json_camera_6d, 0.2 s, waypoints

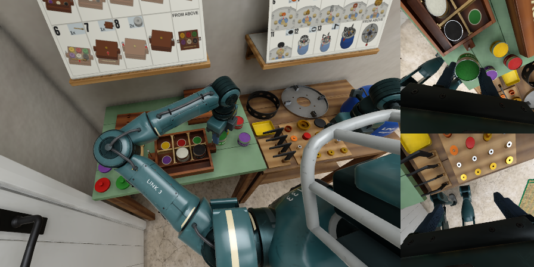R 462 19 606, 3 54 84, 100 -6 1, 110. L 72 5 636, 4 55 84, 58 -69 43, 50. Base. Camera 686, -3 -54 -84
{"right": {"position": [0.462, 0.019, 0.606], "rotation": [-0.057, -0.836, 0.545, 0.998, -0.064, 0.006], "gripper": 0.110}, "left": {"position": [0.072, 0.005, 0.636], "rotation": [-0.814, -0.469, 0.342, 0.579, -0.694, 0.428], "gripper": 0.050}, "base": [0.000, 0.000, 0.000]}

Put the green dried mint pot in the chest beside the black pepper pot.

{"right": {"position": [0.462, 0.019, 0.606], "rotation": [-0.058, -0.836, 0.545, 0.998, -0.065, 0.006], "gripper": 0.110}, "left": {"position": [0.028, -0.020, 0.653], "rotation": [-0.815, -0.472, 0.337, 0.578, -0.694, 0.429], "gripper": 0.040}, "base": [0.000, 0.000, 0.000]}
